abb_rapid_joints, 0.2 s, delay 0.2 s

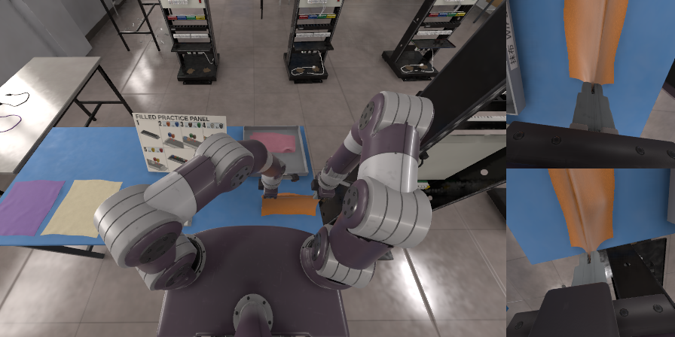R joints 17 17 44 111 -1 7 -103, 320 -269 118, 0 0 -100, 100 -5 0, 2. L joints -44 12 70 67 0 30 131, 324 -68 117, 1 -1 -100, -100 6 -1, 2. Torso joints 767. Base. Camera 10 -2 848, 52 0 -85, 0 -100 0
T_ROB_R: MoveAbsJ [17.0,17.3,44.4,111.3,-0.6,7.1,-103.3], vmax, fine, tool0;
T_ROB_R: g_MoveTo 2.3;
T_ROB_L: MoveAbsJ [-44.1,11.9,69.6,67.4,0.3,30.4,130.5], vmax, fine, tool0;
T_ROB_L: g_MoveTo 2.2;
Set_torso [767.0];
Set_base [0.0,0.0,0.0];

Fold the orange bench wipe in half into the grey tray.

T_ROB_R: MoveAbsJ [16.6,9.9,38.5,114.8,-0.4,17.3,-103.1], vmax, fine, tool0;
T_ROB_R: g_MoveTo 1.7;
T_ROB_L: MoveAbsJ [-43.1,4.2,67.9,68.8,0.2,38.7,129.7], vmax, fine, tool0;
T_ROB_L: g_MoveTo 0.9;
